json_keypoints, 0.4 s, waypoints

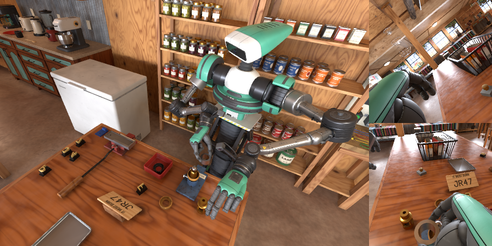R 451 84 178, 20 59 -79, 95 -32 0, 25, tips 15 18 124, 14 71 125, 7 45 62, -10 42 56, -22 41 51. L 657 251 242, 58 3 -81, -81 -4 -58, 46, tips 15 -16 124, 24 -77 125, 6 -77 125, -10 -40 66, -22 -39 59. Base. Camera 944 328 794, -62 -47 -62, -64 77 6
{"right": {"points": [428.0, 13.2, 272.6, 430.0, 90.9, 178.4, 472.9, 76.6, 178.4], "thumb": [14.8, 18.0, 124.2], "index": [14.2, 71.5, 125.1], "middle": [6.6, 45.0, 62.2], "ring": [-10.2, 41.8, 56.3], "little": [-21.6, 41.0, 51.2]}, "left": {"points": [586.9, 247.1, 339.2, 629.7, 249.8, 222.4, 683.4, 252.1, 260.8], "thumb": [15.1, -16.1, 124.3], "index": [23.9, -76.9, 125.1], "middle": [5.9, -77.3, 124.8], "ring": [-9.8, -40.3, 65.7], "little": [-21.5, -39.4, 59.4]}, "base": [0.0, 0.0, 0.000]}

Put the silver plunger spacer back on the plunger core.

{"right": {"points": [434.8, -49.0, 271.2, 450.8, 24.9, 176.9, 478.2, 13.0, 176.9], "thumb": [16.6, 39.7, 119.2], "index": [17.4, 50.7, 119.8], "middle": [6.6, 44.8, 62.7], "ring": [-10.0, 41.7, 56.4], "little": [-21.1, 41.0, 51.1]}, "left": {"points": [586.8, 246.9, 339.3, 629.8, 249.7, 222.6, 683.1, 252.0, 260.8], "thumb": [15.1, -16.4, 124.3], "index": [23.8, -76.8, 125.1], "ring": [-9.8, -40.3, 65.3]}, "base": [0.0, 0.1, 0.000]}
